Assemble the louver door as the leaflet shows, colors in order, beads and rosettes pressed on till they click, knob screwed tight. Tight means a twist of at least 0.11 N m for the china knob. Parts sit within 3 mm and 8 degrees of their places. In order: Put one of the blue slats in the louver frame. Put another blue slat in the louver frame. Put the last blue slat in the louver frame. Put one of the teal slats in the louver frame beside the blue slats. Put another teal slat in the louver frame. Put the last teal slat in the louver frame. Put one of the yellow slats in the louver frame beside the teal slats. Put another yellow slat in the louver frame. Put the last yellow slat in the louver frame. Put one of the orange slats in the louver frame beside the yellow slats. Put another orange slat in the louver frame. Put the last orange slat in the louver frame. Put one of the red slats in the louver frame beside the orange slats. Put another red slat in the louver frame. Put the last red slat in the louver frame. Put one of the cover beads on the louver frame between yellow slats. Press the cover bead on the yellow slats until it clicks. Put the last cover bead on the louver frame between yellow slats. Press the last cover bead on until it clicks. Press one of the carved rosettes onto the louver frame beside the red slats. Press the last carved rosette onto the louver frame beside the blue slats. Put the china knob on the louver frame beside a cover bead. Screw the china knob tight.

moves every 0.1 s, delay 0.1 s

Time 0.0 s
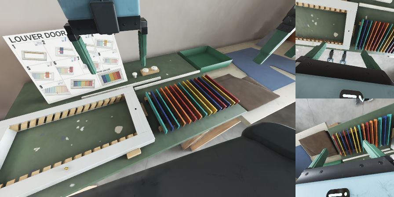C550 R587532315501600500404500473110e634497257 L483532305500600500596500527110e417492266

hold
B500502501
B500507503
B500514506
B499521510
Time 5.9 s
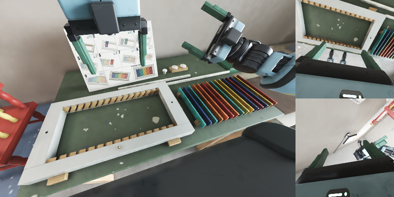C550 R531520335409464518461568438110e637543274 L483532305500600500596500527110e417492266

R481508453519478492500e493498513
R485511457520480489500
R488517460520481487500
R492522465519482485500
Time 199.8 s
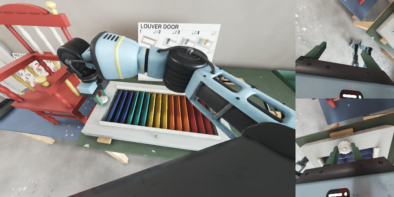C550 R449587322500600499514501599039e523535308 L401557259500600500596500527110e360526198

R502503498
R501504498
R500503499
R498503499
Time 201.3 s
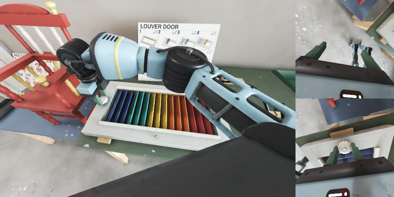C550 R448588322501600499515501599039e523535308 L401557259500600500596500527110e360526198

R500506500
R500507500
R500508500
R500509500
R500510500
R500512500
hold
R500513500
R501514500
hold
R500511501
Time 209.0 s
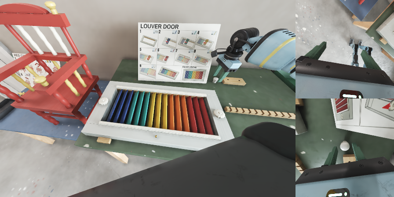C550 R604594366501600498497502600045e624539293 L401557259500600500596500527110e360526198

R500503500500500500462
hold
R500499500
R500489500
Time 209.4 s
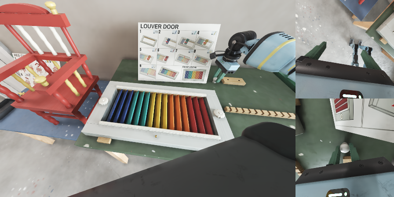C550 R604595366501600498497502600028e624539293 L401557259500600500596500527110e360526198

R500477500
R497462497
R492454492
R477465479500501500500
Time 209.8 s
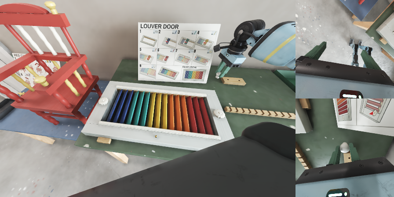C550 R602580365501600499497501600028e624535293 L401557259500600500596500527110e360526198

R462483465500502500500
R455494458499503501500e511497488
R453499456499503501500e507497492
R452501456499502501500e504499495
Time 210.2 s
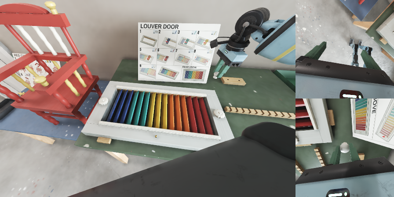C550 R584575348501600499500501600028e628534288 L401556259500600500596500527110e360526198

R452501456499502501500
R453500456499503501500
R453501455499503501500
R452501456499503501500
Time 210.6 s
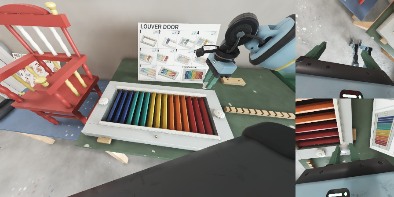C550 R564575329501600499504500600028e627534290 L401557259500600500596500527110e360527198

R451502455499502501500e483496518
R452501455499502501500e478493521
R452500455499503501500
R452501455499503501500
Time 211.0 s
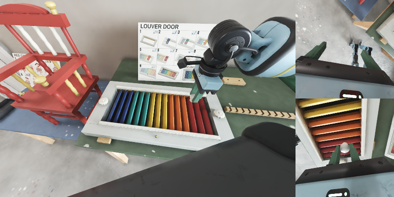C550 R543575310501600500508500600028e617532299 L401557259500600500596500527110e360526198

R452501455499502500500
R452501456499502500500e449490530
R452501456500503501500
R455501457500503501500
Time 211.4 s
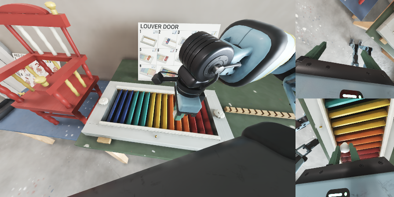C550 R522575291501600500512500599028e595528312 L401557259500600500596500527110e360526198

R461503461
R473510474499501500500
R486515488
R496511496
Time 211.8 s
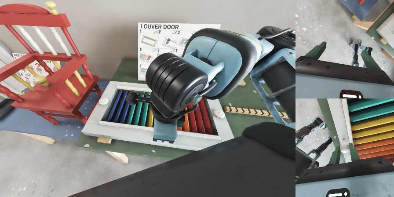C550 R510579279501600500514500599028e577528317 L401557259500600500596500527110e360526198

hold
R500500500
hold
R499500501
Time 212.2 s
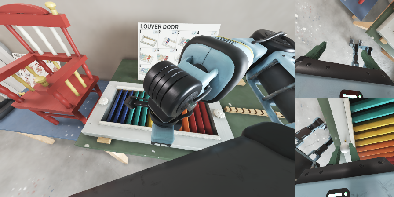C550 R510580279500600499514500599028e576529317 L401557259500600500596500527110e360526198

R498501502
R497502503
R496502503
R497502503499500499500
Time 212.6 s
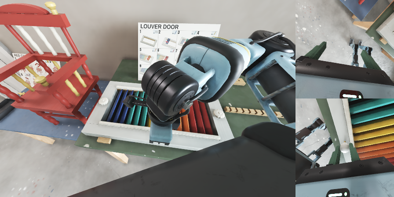C550 R509580280500600499514501599028e576529317 L401557259500600500596500527110e360526198

R498503502
R499505501e500498500
R500506500e500501500
R500505500e502503501
